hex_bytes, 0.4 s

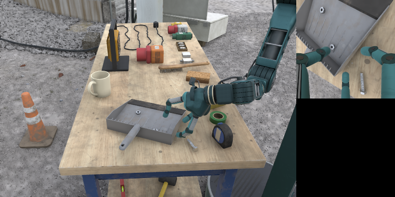R 94 545 685, -48 85 19, 80 52 -30, 76, tips 0 -47 153, 40 23 152, -40 23 152. Camera 598, -1 55 84, 100 1 0

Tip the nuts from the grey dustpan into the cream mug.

7FE83F91A8008008007B5800800800800800800800800800
